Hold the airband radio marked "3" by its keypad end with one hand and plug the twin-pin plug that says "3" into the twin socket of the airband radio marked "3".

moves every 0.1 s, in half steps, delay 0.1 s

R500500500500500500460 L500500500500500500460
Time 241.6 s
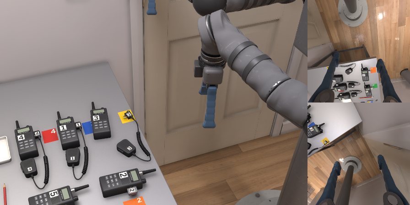C541 R499680591500600500502500600124e540639522 L537697470500600500498500400124e588647405

R496504490500494500460 L496502502502496500460
R488512474500488500460 L488506504506488498460
R477522452502476502500 L478512508510480496500
R467532432502468502463 L468518510514472494463
R461536420502462502500 L464522512516466494500
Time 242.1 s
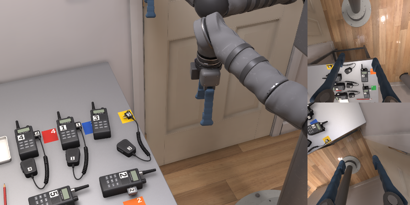C541 R496683583499600501489499599080e542642517 L534699471502600505509505401080e587648406

R459540416502458502500 L462522512518464494500
R459540416502458504500 L462522514518464494500
R459540414502458504500 L460522514518464494500
R459540414502458504500 L460522514518462494500
R459538414502458504500 L460522512518464496500e498532510
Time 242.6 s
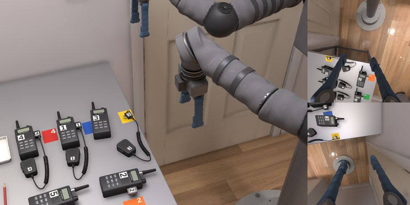C541 R486692564497600502458497590080e548650509 L525704474505598520538517409080e586653409

R459538416500458504500 L462522512518464496500e500534510
R459538414500460504500 L460522512518464496500
R459540416502458504500e514544492 L460520514518462494500
R459540416502458504500e512552498 L460520514516464494500
R459540414502458504500e510548502 L460522514516464494500
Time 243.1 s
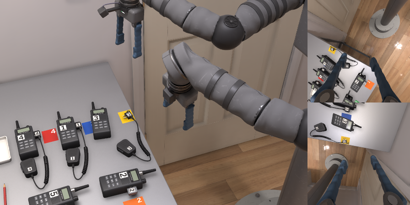C541 R478700547494600503433494574080e552656506 L517709477502594533561525424080e585659411

R459540416500458504500e506540504 L460522514518464494500
R459538414500460504500e502542512 L460520512518462496500
R459540416500460504500e496550522 L460520512518462496500
R459540418500458504500e492552530 L458520512518464496500
R461542422500458504500e490544534 L458522512518464494500
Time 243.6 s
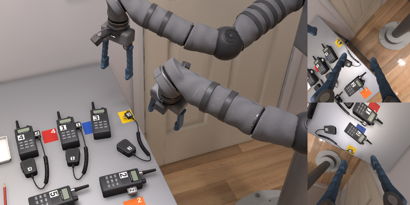C541 R469709527492600502413492549080e552667508 L508713480495589545581530449080e585664413

R463544424500458504500e488528528 L458522512518464494500
R465546428500458504500 L460520512518462494500
R465548436500458504500 L460520512518462494500
R467550442500458506500 L458522512516464494500
R471554454500460506500 L458522512516464494500
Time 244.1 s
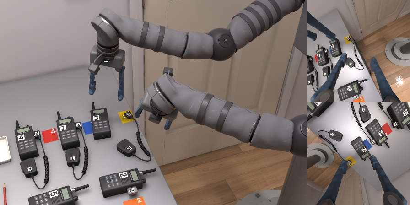C541 R461720511490600501402490517080e549672514 L498718482486583554593530478080e585669416

R478562466500460506500 L460522514516464496500
R484562482500462504500 L462518510516466496500
R488558494500466504500 L466516508514470496500
R492546500500474504500 L474512506512476496500
R496532498500482504500 L482508506508484498500
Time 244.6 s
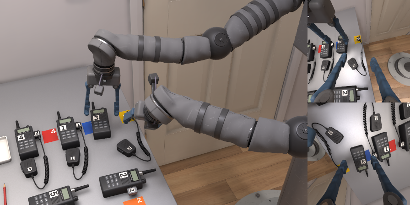C541 R457733505488599498402488487080e547673518 L490723485475577559596526506080e585673419

R496518500500490502500 L490506504504490500500
R498510500 L494504502
hold
hold
hold
R498514500500498500495
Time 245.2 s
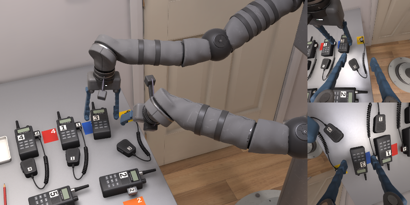C541 R457737505487599498403487481080e548675519 L488724486472575559596525513080e585675420

R496530498
R494544498
R494546498
R494542498
R494536498
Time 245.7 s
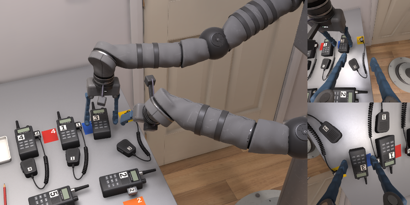C541 R456744505488599498403488480075e545675522 L488724486472575559596526513080e585675420

R496526500
R498518498
hold
R498504500
hold
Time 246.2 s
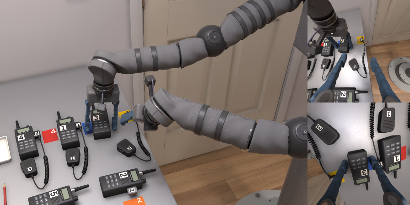C541 R455749504488599498403487480075e544675524 L488724486472575559596526513080e585675420

R500500500500500500475
R500500500
hold
hold
hold
hold
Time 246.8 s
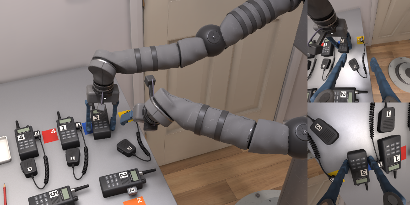C541 R455749504487599498403487480058e544675524 L488724486472575559596526513080e585675420

hold
hold
hold
R500500500500500500490
hold
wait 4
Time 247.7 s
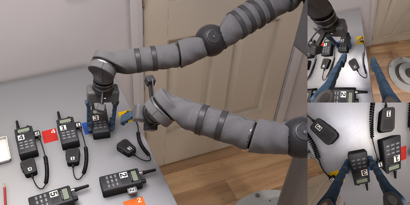C541 R455749504488599498403487480057e544675525 L488724486472575559596526513080e585675420

hold
R508496500500492500500
R516494500500484500500
R530492500500472500500
R538492500500464500500
R544496502502458500500
R544496502502458500500e542542476
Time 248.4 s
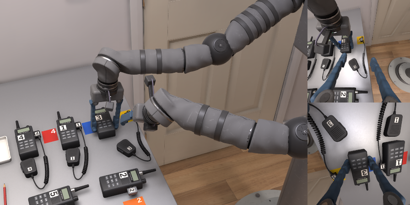C541 R459748504488599495407487466057e550681519 L488724486472575559596525513080e585675420

R540498502502462500500e534544492
R532502502500470500500e524540504
R522504500500478500500e514530508
R512506500500486500514e506520510
hold
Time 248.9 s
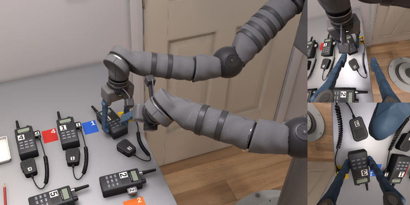C541 R468749505489599492420487442057e558690516 L488724486472575559596525513080e585675420

hold
hold
hold
hold
R504476502e498506508 L498502502502496500500
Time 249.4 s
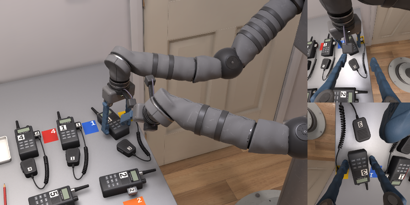C541 R468749505489599492421487440072e558691517 L488724486472575559596526513080e585675420

R506450506500502500500e496512516 L496504504504494498500
R510438510496512500500e498518522 L492508508506490498500
R512446512492524498500e500522524 L490510510506488498500
R512466516488534498500e504526524 L488512510506486498500
R512482516486538498474e508524516 L488512510506486498500
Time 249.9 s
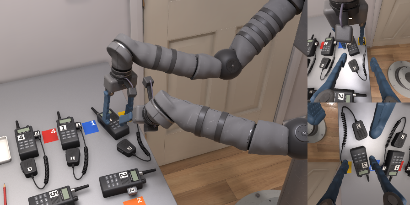C541 R470738507488599490414485451072e558696521 L486725487469574560595523521080e586676421

R510496518486540498500e514522508 L488510510506486498500
R510500518486540498500e516524508 L488512510506486498500
R510502518486540498500e516528514 L488512510506486498500
R510504518486540500500e518528512 L488512512506486498500
R508504516486540500500e518528514 L488512512506486498500
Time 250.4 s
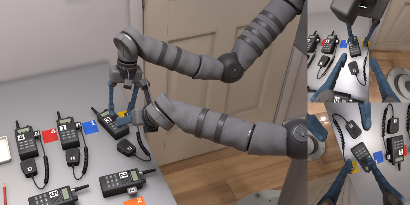C541 R473738511485598484404482479046e561700523 L484728489464572560593520531080e586678422

R510504516486540500500e518528514 L488510512508486498500
R508504518488540498500e518524512 L488512510508486498500
R510504516486540498500e518524512 L488510510506486498500
R510504516486540500500e520526512 L488512510506486498500
R508504516486540500500e522524508 L490512510506486498500
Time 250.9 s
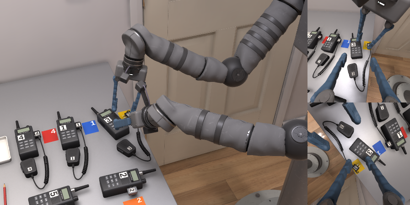C541 R475739514479596479402481512046e565706526 L481730492459569560589517542080e586680424

R508504518486540500500e522522508 L490512510506486498500
R508504516486540498500e520522510 L488512510506486498500
R510504518486540500500e522526516 L488512510506486498500
R510502518488540500500e522526518 L488512510508486498500
R510504518488540500500e522526518 L488512510508486498500
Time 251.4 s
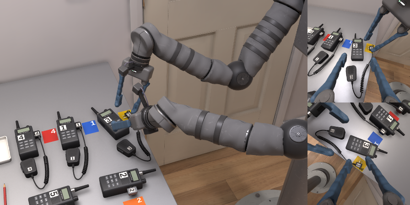C541 R477739518472593477412484544046e571712528 L478733494454567558584513552080e586682426

R508504518486540498500e522522516 L488512512506486498500
R508504518486540500500e522522516 L488512512506486498500
R508504518486538500500e522520514 L488510510506486498500
R508502514488534500500e522516506 L490510508506488498500
R506502512490528500500e518514506 L492508506504490500500
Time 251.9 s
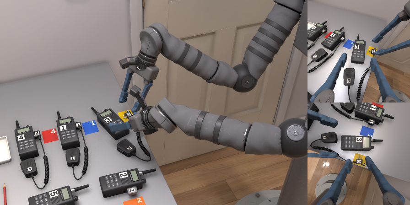C541 R479740522465591477430490570046e576717532 L476736497449565556578508562080e586684429

R506502510492522500500e512512510 L494508506504492500500
R504502508496514500500e508510514 L496504504502494500500
R500500504498508500500e502506510
R500500500 L498500500
hold
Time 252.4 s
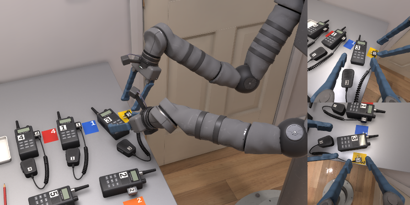C541 R480740524462590478440494580046e579720534 L475737498447564555575506566080e586685430

hold
L500500500
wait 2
R500510500500500500493 L496510504502500500496
R502520500 L492520508
R502530502 L488530514
R502532502500502500500 L486534516
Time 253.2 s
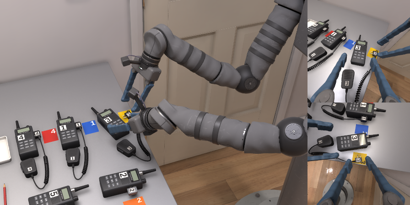C541 R480742524462590478440494580046e579720533 L474738498447564556575506565080e586685432

R500534502 L484534518
R500534500 L484532518
R500530500 L486528514
R500522500 L488524512
R500516500 L492518508
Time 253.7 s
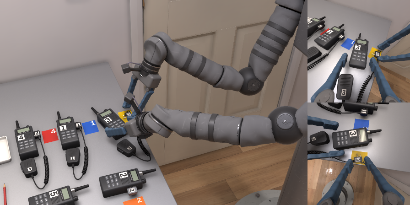C541 R480749524462590478441494580039e582721532 L471746502447563556576506565076e584686443

R500512500 L494512506
hold
L498504500
L500502500500500498500
R500506502500500500477 L500500500500500498469
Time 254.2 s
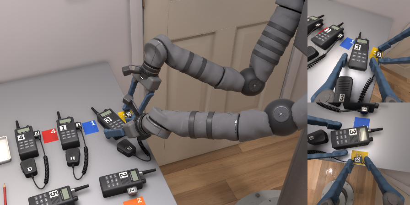C541 R480751524462590478441494580038e583721531 L470748503447563556575506565076e583685449

hold
hold
hold
hold
R500504502
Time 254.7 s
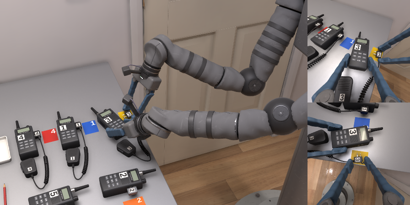C541 R480751524462590477440495580031e583721531 L470748503447564556575505565057e583685449

hold
hold
R496492502500498498500
R494482504496496494500e476496520
R490480504486494490500e462492530
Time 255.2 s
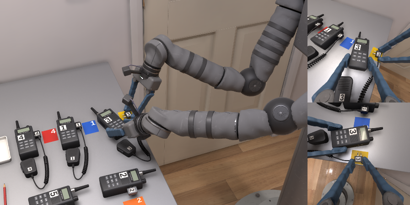C541 R480751524462590478440495580026e583721531 L470748503447564556575505565057e583685449

R488486504480492486500
R486494504478490486500
R486496500480492488500
R488498498486494492500
R490498496
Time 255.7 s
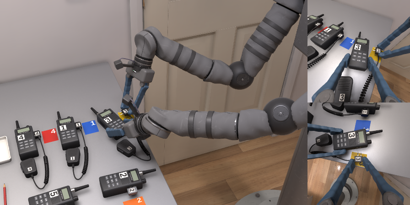C541 R477749525472589464436510576026e574719538 L470748503447564556575505565057e583685449

R492498496
hold
hold
hold
hold
R498502498500496500500
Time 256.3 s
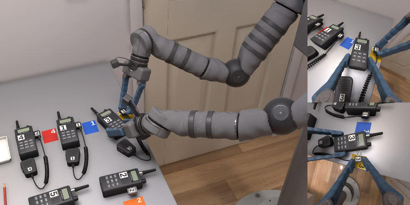C541 R476748524474588461435514575026e571717539 L470748503447564556575505566057e583685449

R496502498502492500500
R494502498504488502500
R494500498504490502500
R494500496
R494500496500498500500
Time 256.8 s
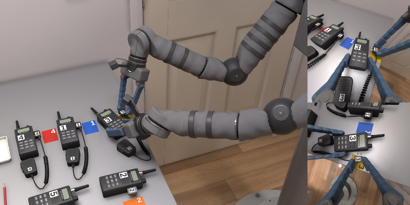C541 R475749524475589461431512571026e570717540 L470748503447564556575505566057e583685449

R494500494
R492500494 L500500502
R492500494498500502500 L500502504500502502500
R492500494 L502502504
R494500494 L504502504500504500500
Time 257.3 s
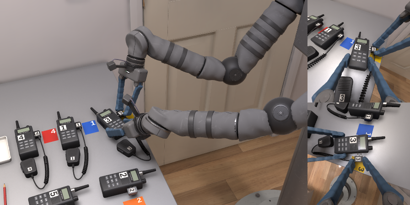C541 R473749523475589461430512570026e568715539 L469748503447564556575505566057e583684450

hold
hold
hold
R496500496 L504502504500506500500
R494500494498498502500 L504502506498510500500
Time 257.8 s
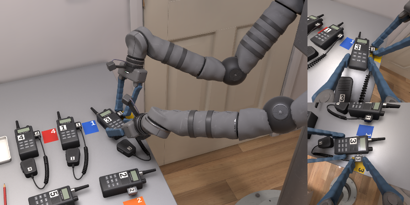C541 R473749522475588461430512571026e568715539 L469748503447564556576505565057e583684450

R492500492 L504502506498514500500
R492498492498500504500 L508502510498516500500
R492498490498500504500 L514504514498514500500e489466546
R492498490 L518504518498514500500e492476534
R490498488 Le498492512
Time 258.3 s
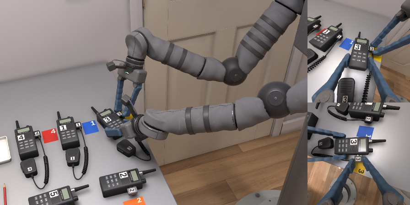C541 R472749522474588460430511570026e568715538 L469748503450564559579506561057e580678458

R488498488496498504500 L520504520e502508494
hold
hold
hold
hold
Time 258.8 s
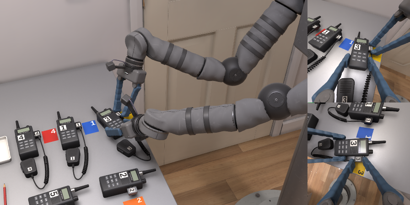C541 R471749522473587459430511570026e568715537 L469748503450563559579506561057e580679457

hold
R496498492 L514504512500508498500e496490514
R498498494500500500500 L508502508500506498500e496488516
R498500498 L504500506500504500500e500498504
R498500500 L502500502500500500500e504512486
R500500502 L498498500e506516480
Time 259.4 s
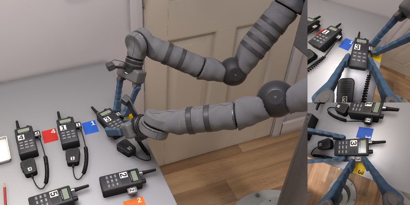C541 R471749522473587460430511570026e568715537 L469748503450563559579506561057e580678459

L498498498500498502500
L496498496
hold
hold
hold
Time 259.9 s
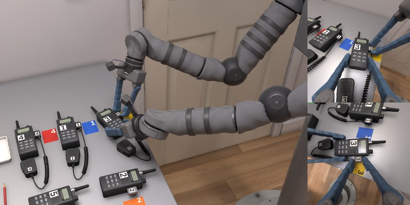C541 R471749522473587459430511570026e568715537 L469748503449563559579506561057e581680456

L498498500500500500500
R500500500500500500513 L500498500500500500516
L500500502
hold
hold
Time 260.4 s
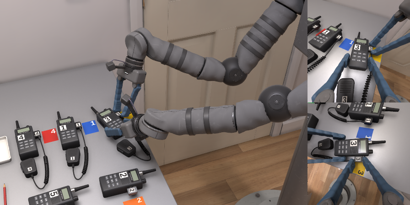C541 R471749522473587459430511570033e568715537 L469748503450563559579506561070e581680456

L502500500
hold
R500498500 L500498498
R504490504 L502492492
R506480510e500506516 L508484486
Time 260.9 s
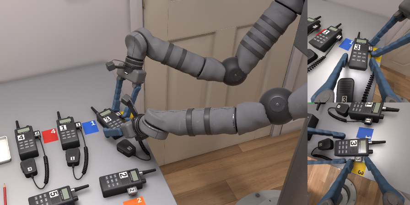C541 R471749522473587459430511570039e568715537 L469748503449563559579506561073e581681455

R510466516 L520478476
R512454520 L528468472
R516438524 L534454468
R518428526 L534442464
R518422526e479500554 L534436464e519488408
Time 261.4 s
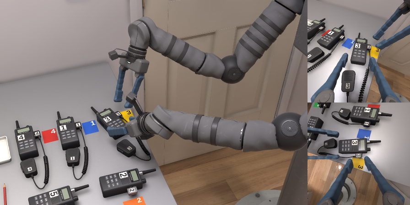C541 R474739526472587459430511570039e568716542 L474741498449564558578506562073e585686437

R516422524e475496560 L532434464
R512432520 L526442472
R510448514 L520456478
R506470508 L510472488
hold
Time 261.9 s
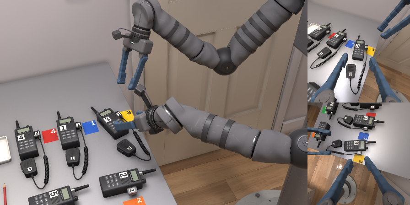C541 R477724530472587459430511570039e563715553 L480728491449563558578506562073e589683420

hold
hold
hold
hold
hold
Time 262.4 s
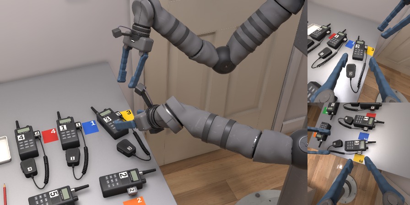C541 R477723531473587459430511570039e562715554 L480727491449563559579506561073e590683419

hold
hold
hold
hold
hold
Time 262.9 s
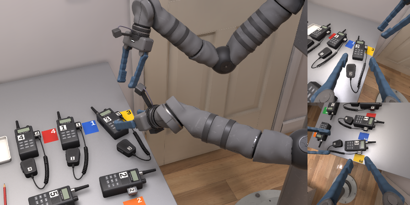C541 R477723531473587459430511570039e562715554 L480727491449563559579506561073e590683419

done
